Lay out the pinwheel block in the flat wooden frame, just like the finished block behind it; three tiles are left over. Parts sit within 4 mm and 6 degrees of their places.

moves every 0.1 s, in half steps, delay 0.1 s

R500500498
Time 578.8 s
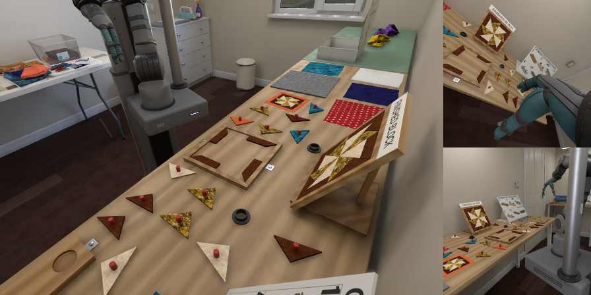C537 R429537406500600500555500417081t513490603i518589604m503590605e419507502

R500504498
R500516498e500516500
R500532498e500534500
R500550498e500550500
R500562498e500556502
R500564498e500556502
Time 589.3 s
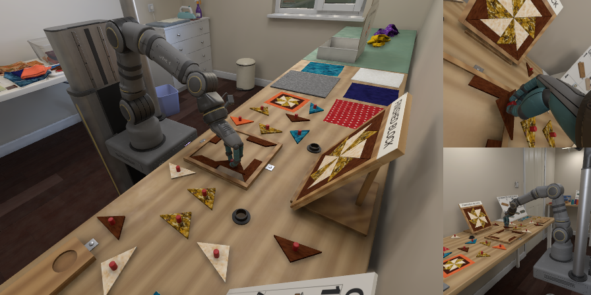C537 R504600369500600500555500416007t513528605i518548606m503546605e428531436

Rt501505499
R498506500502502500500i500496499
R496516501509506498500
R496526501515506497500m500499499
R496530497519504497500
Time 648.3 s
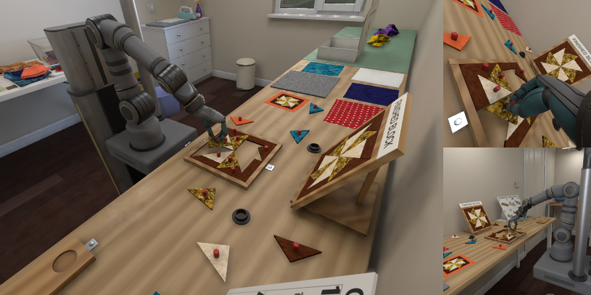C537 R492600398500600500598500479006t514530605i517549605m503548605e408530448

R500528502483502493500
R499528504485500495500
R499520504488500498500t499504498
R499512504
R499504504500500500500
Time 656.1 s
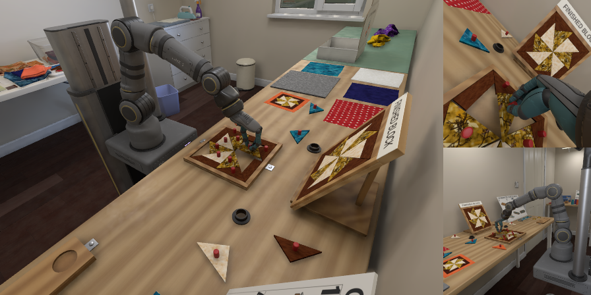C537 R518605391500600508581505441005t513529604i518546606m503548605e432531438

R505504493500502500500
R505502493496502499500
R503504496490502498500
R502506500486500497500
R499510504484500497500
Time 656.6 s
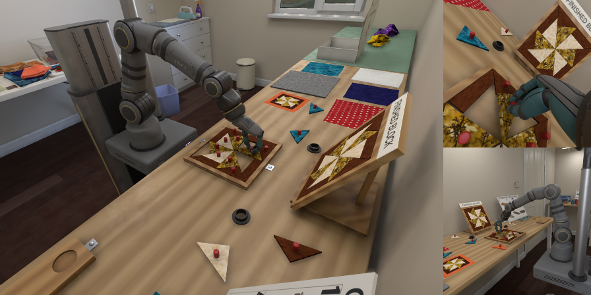C537 R519606390501600506580503440005t513529604i518546606m503548605e433531438

R499510504484498497500
hold
R500502502494498499500
R500502500
hold
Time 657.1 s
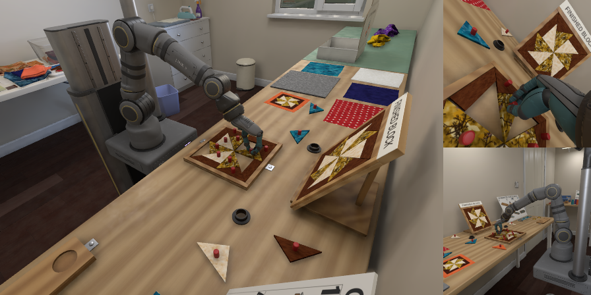C537 R519608391502600498581497441005t513529604i518546606m503548605e432531439

hold
R500500500t501503499i500498499
R500498500t500501500i500499500m500499500
Rt500499500i500501500m500501500
R500494498t499498500i500502500m500502500
R500484498t500498500i500503500m500502500
R500470498t500497500i500503500m500503500
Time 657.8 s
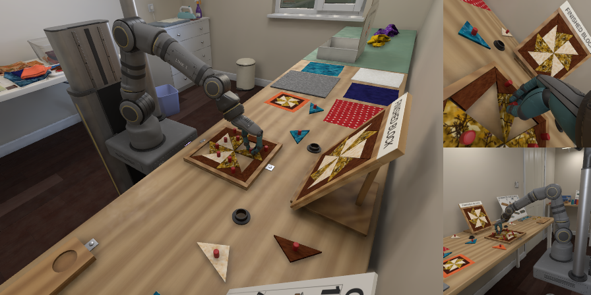C537 R519607391502600498581497441009t513527604i518547605m503549605e432531439

R500448498t500495500i500507500m500506500
R500430498t500494500i500509500m500508500
R500430500
R498444500
R498468500
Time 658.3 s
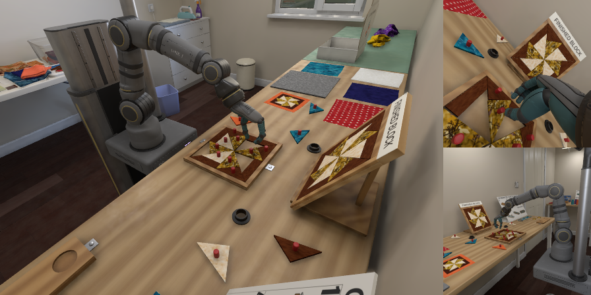C537 R519595391502600498581497441023t513521604i518557605m503557605e428530441

Rm501500500
R500496498
hold
hold
B503502500
B511509500
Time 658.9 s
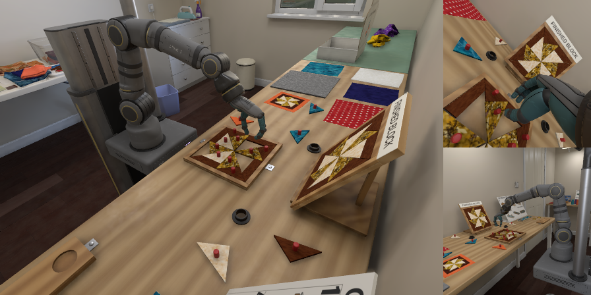C537 R519593391502600498581497441024t513521604i518557605m504558605e428530441

B522519500
B532528500
B540534500
B545538500
B546539500
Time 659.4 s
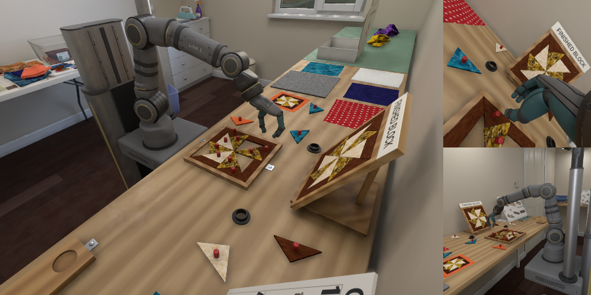C537 R539593392502600498581497441024t513521604i518557605m504557605e451530443

B543537501
B536531501
B528523500
B517514499
hold
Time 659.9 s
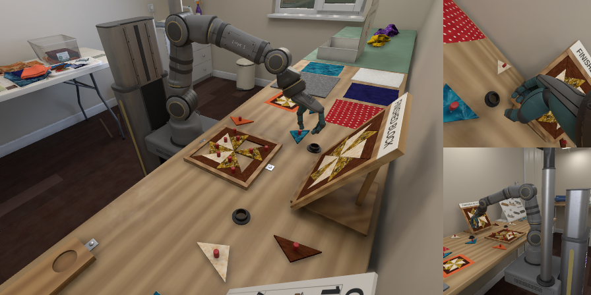C537 R564593395502600498581497441024t513521604i518557605m504557605e473530445

hold
hold
hold
hold
hold
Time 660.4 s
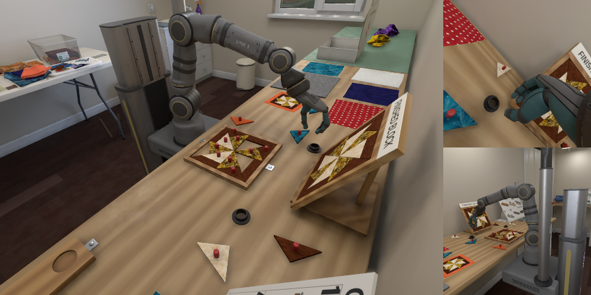C537 R565593395502600498581497441024t513521604i518557605m504557605e473530445

R513500496500504500500
R528500493500508500500
R553500487502514500500
R574500483502520500500
R598500477502526500500
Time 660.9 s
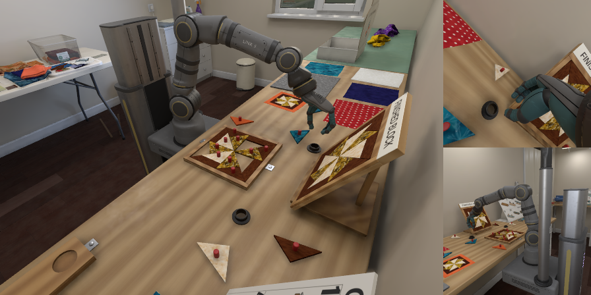C537 R572593393502600498576498436024t513521604i518557605m504557605e480532443

R615502472502530502500
R623512470502532500500
R623524472502532500500
R606540477502528500500
R583552481500522500500
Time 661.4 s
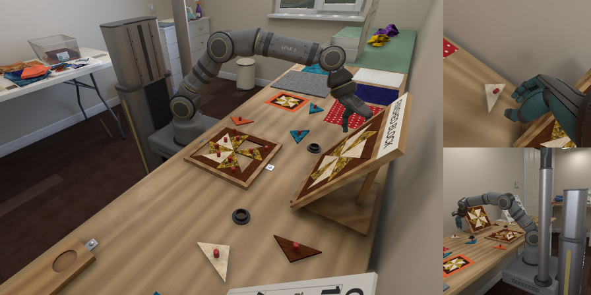C537 R594595388500600500562500421024t513521604i518557605m504557605e501543439

R553552487500514498500
R530544491500508498500
R513526496
hold
hold
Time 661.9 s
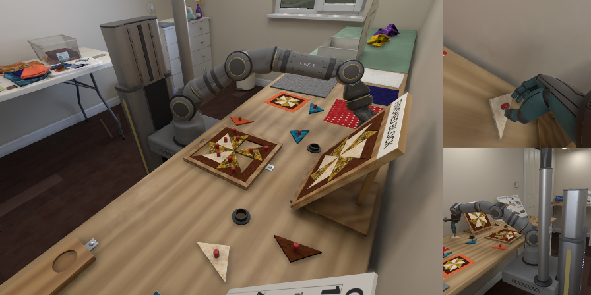C537 R604604387500600500555500416024t513521604i518557605m504557605e514557436

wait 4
R498498500
hold
hold
hold
R500512500t500505500i500494500m500495500
R500524502
R500528502t500505500i500494500m500495500
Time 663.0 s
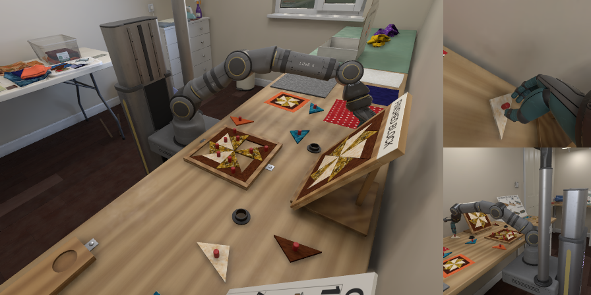C537 R604605387500600500555500416020t513523604i518555606m504555605e514557436

R500522502t500504500i500494500m500495500
R500514500t500504500i500495500m500495500
Rt500504500m500495500
R498502498t500504500
Rt500502499i499497499m500500499
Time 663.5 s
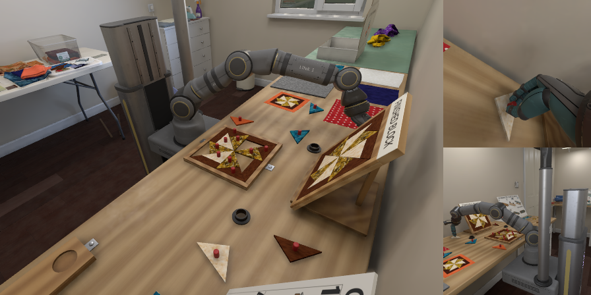C537 R604609387500600500555500416008t513528605i518548606m504549605e515557437

Rt500503499i499496499m500500499
Rt500504498i499495498m500498499
Ri500496499
R500496500t500504499
R498486500
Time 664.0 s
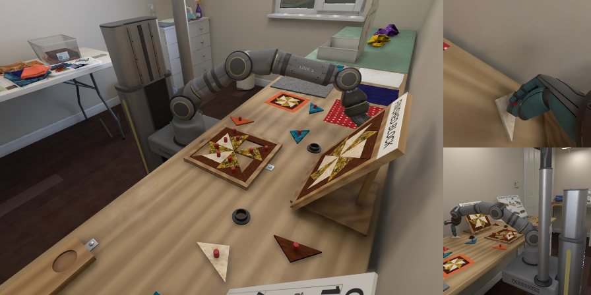C537 R604609387500600500555500416005t513529604i518545605m504548605e514557437

R495474505
R476462520500502500500
R455454536500504500500
R426452551500508500500
R402456557500512500500
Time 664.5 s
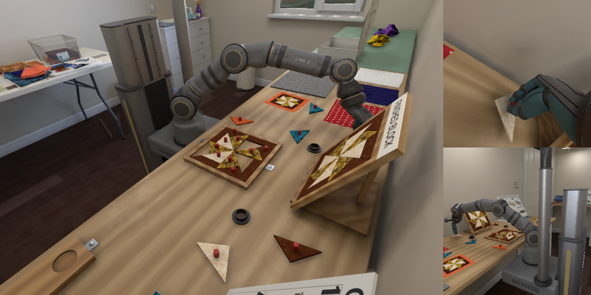C537 R598602392500600500553500415005t513529604i518545605m504548605e508549441

R384464554500516500500
R372472544500520500500
R366482530500522502500
R363492518502526502500
R361498503502528502500
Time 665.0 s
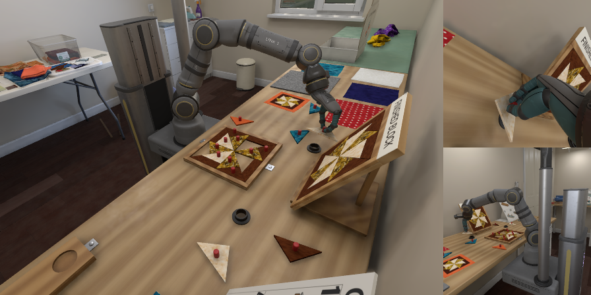C537 R572596401501600500541499409005t513529604i518545605m504548605e485533448

R362500489502530502500
R362500477500530502500
R364500465500532502500
R366500457500532502500
R369498450500532502500
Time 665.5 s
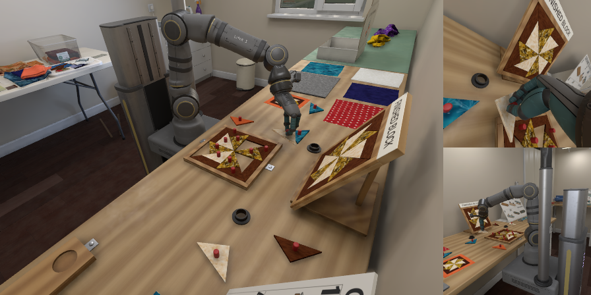C537 R543597396501600500520500402005t513529604i518545605m504548605e463529446

R372498444500532502500
R375500440500534502500
R386504445500530500500
R403510454500526500500
R429516467500518502500e467508500
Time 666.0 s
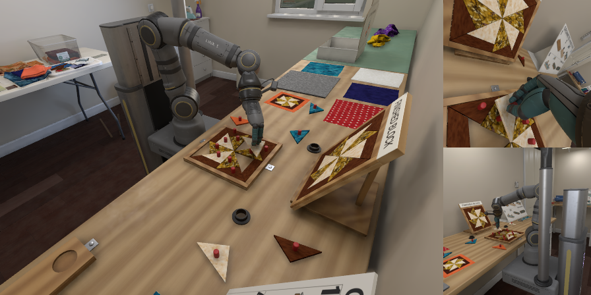C537 R520597386501600500499500400005t513529604i518545605m504548605e450530446

R454520475500512502500
R478516486
R491510494
R498504498500502500500
hold
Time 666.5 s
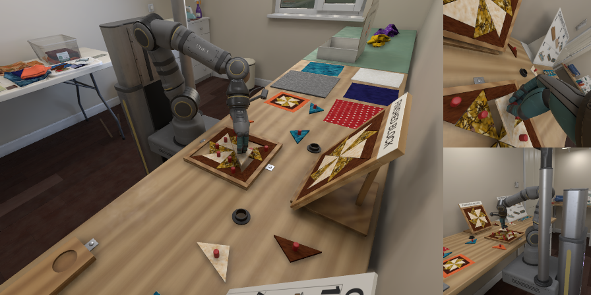C537 R512600382500600500492500400005t513529604i518545605m504548605e445531446

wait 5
R502500498
Rt499504499i500499500m500497499
hold
hold
R506512503502506498500
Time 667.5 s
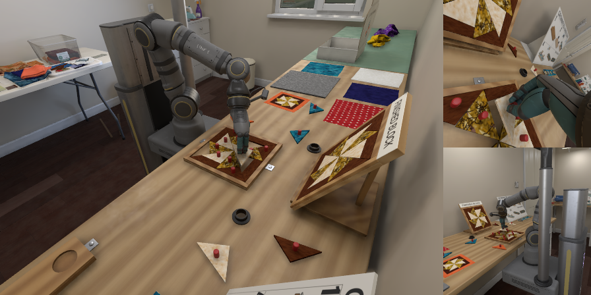C537 R512600382500600500492500400005t513529604i518545606m504548605e446531446

R509524508505512495500
R509530508507512493500
R504528501510506492500
R499520494
R496512487
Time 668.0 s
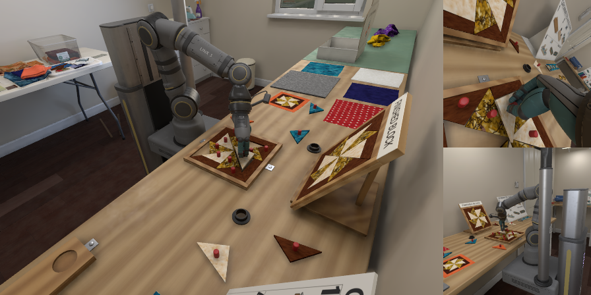C537 R513605383505600504486505401005t513529604i518545606m504548605e449531446

R496504487
R496502487498500502500
R499504494493500505500
R502508498488500508500
R504510503486500510500
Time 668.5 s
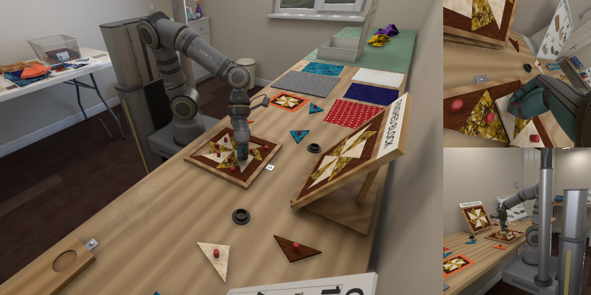C537 R512606381503600502487502401005t513529604i518545606m504548605e450530446

R504510503486500510500
hold
R502504500
hold
hold
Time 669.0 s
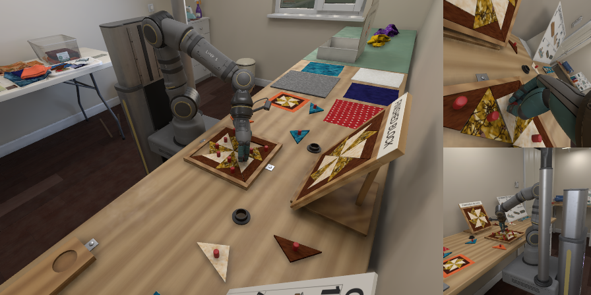C537 R513608381499600495487495401005t513529604i518545606m503548606e452530446

hold
Rt500502500m500499500
R500500498t500499500i499500500m500499500
R500498498i500501500m500501500
R500494498t500498500i500502500m500502500
R500484500t500498500i500503500m500503500
R501472496t500497500i500504500m500503500
R506456479500494500500t500492500i500511500m500508500
R512448455502488500500t500494500
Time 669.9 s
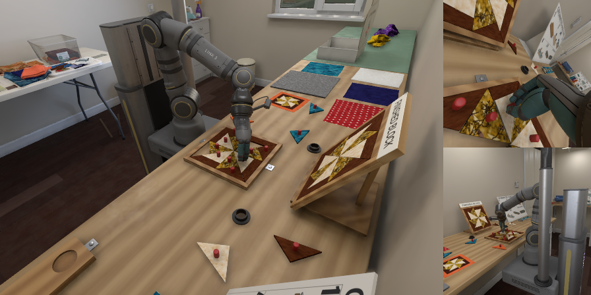C537 R513605381499600495487495401011t513526604i518548606m503551606e451530446

R522454423502480500500t500496500
R531468396504474501500
R536484379502468500500
R536492370502466498500
R537494366500466498500
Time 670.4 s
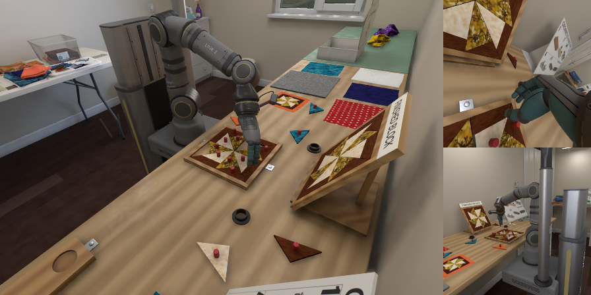C537 R518597363499600498504498400025t513521604i518558606m503558606e465529443

R537494364498466498500
R537498362498466500500
R537504364498466500500
R537512366500466498500
R536518370502466498500
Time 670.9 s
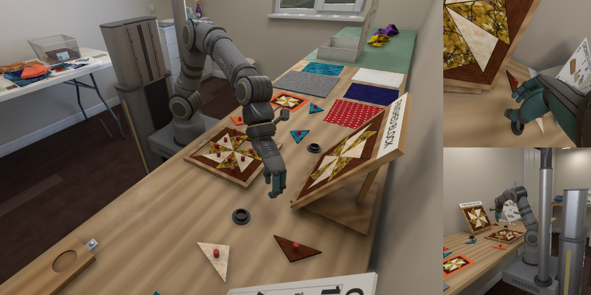C537 R526596335499600499528499404025t513521604i518558606m503558606e487538429

R531528384503468496500
R528534401502474498500
R519536430500482498500
R512534455500488498500
R506524479
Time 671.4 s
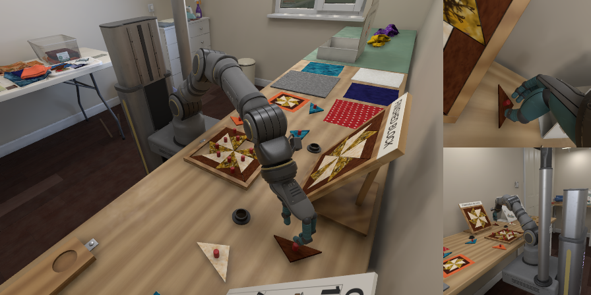C537 R533602314499600500546501411025t513521604i518558606m503558606e491552409

hold
hold
hold
hold
R500512500t500504500i500496500m500496500
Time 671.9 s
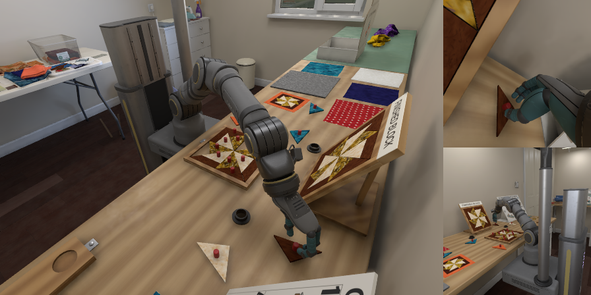C537 R533605312500600500547500412025t513521604i518558606m503558606e491554407

R500522500t500506500i500494500m500494500
R500528500i500494500m500494500
R500522500t500505500i500494500m500494500
R500514500t500504500i500494500m500494500
Rt500504500m500495499
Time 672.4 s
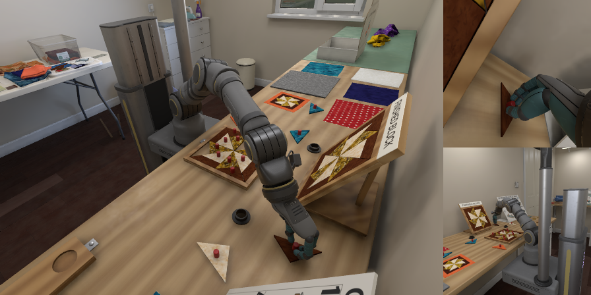C537 R533609312500600500547500412010t513527605i518550606m503550606e491554407

Rt500501500i500498499m500498499
Rt500504499i500497499m500499499
hold
R500498500t500505499i500496499m500498500
R500486500
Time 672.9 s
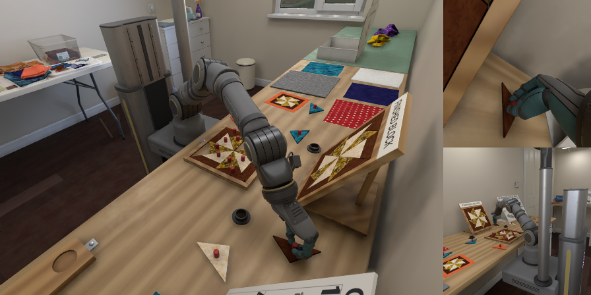C537 R533609312500600500547500412007t513529604i518548606m503548605e491554407

R497470504t501504499
R489450518498492500500m500498499
R477440538500482500500
R460442564500470500500
R446454586500460500500
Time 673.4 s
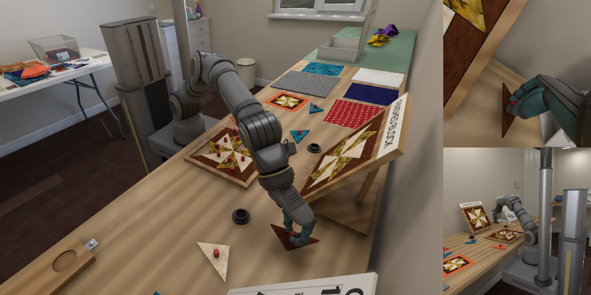C537 R530600318500600500554500416005t513529605i518547605m503547605e487547412

R437470598500454500500
R436484604500450500500
R436494606502450500500
R436498606502450502500
R434500606502450502500
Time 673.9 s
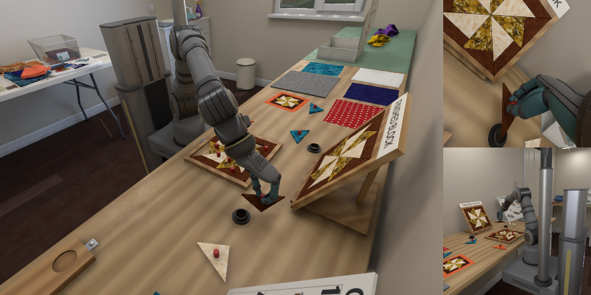C537 R518596337500600499577499437005t513529605i518547605m503547605e475536423

R434500606502450500500
R434500604502450500500
R434500604502450500500
R434500604502450500500
R436500604502450500500
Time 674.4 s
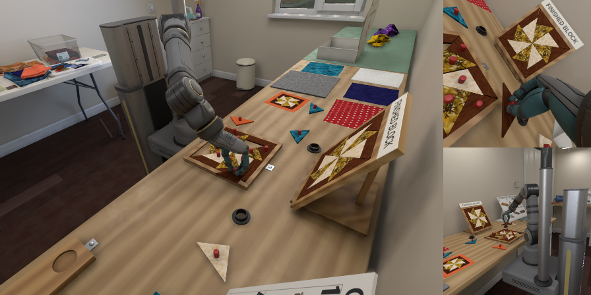C537 R504596359500600499595499468005t513529605i518547605m503547605e465530438

R436500604502450500500
R434500604502450502500
R434502604502450502500
R434502604504450503500
R440506595504454501500
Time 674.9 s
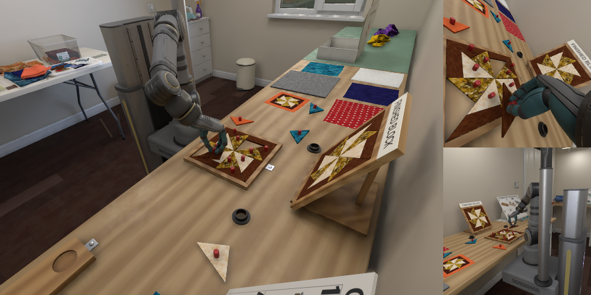C537 R490596381500600499600500504005t513529605i518547605m503547605e459529451

R449512580504460501500
R463518560502470500500
R474522540502480500500
R486516522
hold
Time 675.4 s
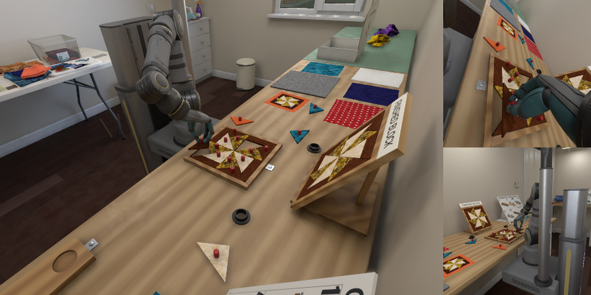C537 R480600396501600500596499528005t513529605i518547605m503547605e456530460

R498502502502498502500
hold
R500500498
hold
R504506501499496492500
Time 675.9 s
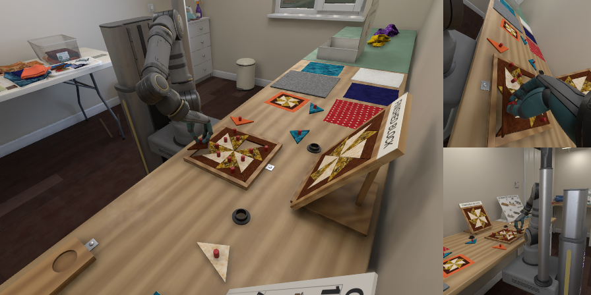C537 R480600396500600500596500529005t513529605i518547605m503547605e456530460

R505516507500490480500
R504526509501488474500
R503530507501492474500
R498524500501496482500
R492516497
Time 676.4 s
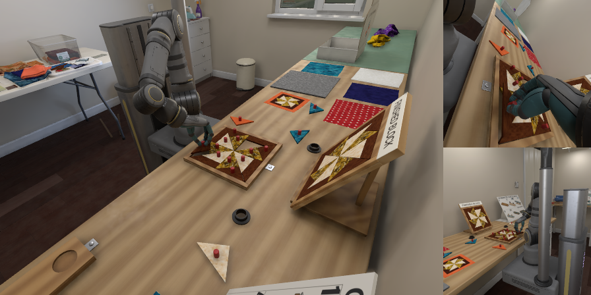C537 R481604398514599501593487534005t513529605i518547605m503547605e456530457

R491508494
R491502494500500502500
R497502495499500506500
R501504496499500514500
R505508497499500518500
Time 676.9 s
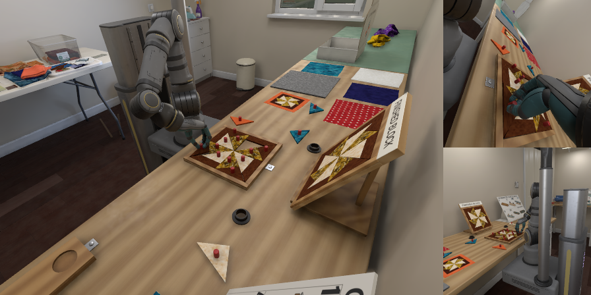C537 R480606397513599501593487535005t513529605i518547605m503547605e457529454

R506510499498500520500
R506508499499500516500
hold
hold
hold
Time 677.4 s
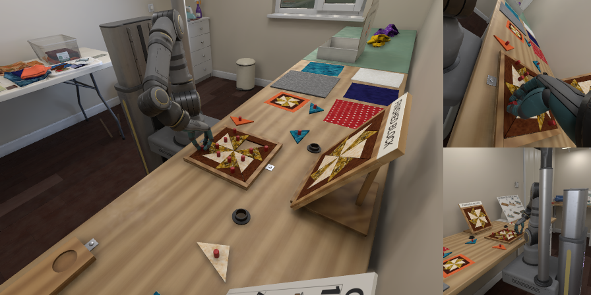C537 R480607397503600500594497535005t513529604i518547605m503547605e457530456

hold
Rt500502500i500499500
Rt499500500i500499500m500499500
R500498500t500499500i500501500m500501500
R500496500t500498500i500502500m500502500
R500484500t500498500i500503500m500503500
R503472496500502500500t500497500i500503500m500503500
R504456480500508500500t500493500i500509500m500509500
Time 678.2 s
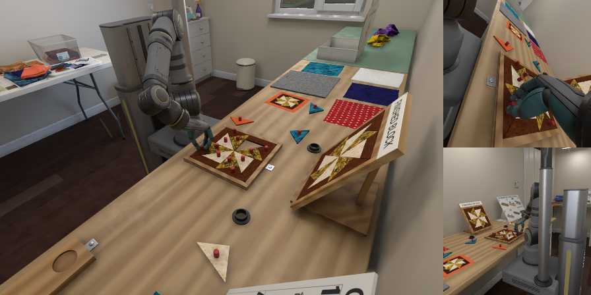C537 R480606397503600500594497535010t513527605i518550606m503549605e457530456

R508448457500514500500t500494500
R512452425500526500500
R514464399500534500500
R517480383500542500500i499500500
R516490377500544502500
